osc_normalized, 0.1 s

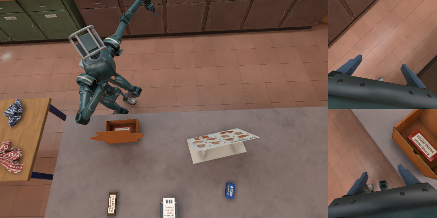R 378 -248 151, 41 1 -91, 1 -100 -1, 85. L 214 734 189, 17 25 -95, 84 -54 1, 110. Base. Camera 988 -704 1414, -19 37 -91, 92 38 -4

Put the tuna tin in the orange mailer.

[0.000, 0.000, 0.000, 0.000, 0.000, 0.000, -0.54, 0.000, 0.000, 0.000, 0.000, 0.000, 0.000, -1.00, 0.073, 0.085, -0.048]
